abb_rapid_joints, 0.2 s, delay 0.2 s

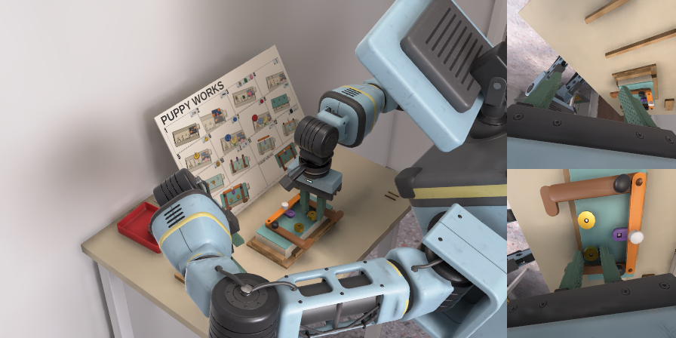R joints 117 3 -88 91 87 -92 -8, 445 65 65, 0 -1 -100, 99 11 0, 26. L joints 139 65 -109 100 -54 91 -99, 436 321 128, -34 -37 -87, 75 -66 -1, 90. Torso joints 352. Base. Camera -161 980 1068, 50 -59 -63, -77 -64 -1
T_ROB_R: MoveAbsJ [117.2,3.1,-87.8,91.5,86.6,-92.5,-8.0], vmax, fine, tool0;
T_ROB_R: g_MoveTo 26.5;
T_ROB_L: MoveAbsJ [138.7,65.2,-108.7,100.1,-53.6,91.1,-98.7], vmax, fine, tool0;
T_ROB_L: g_MoveTo 89.8;
Set_torso [352.2];
Set_base [0.0,0.0,0.0];

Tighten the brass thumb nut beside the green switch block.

T_ROB_R: MoveAbsJ [117.0,3.1,-87.6,91.4,86.5,-92.5,-24.5], vmax, fine, tool0;
Set_base [-0.1,-0.1,0.0];
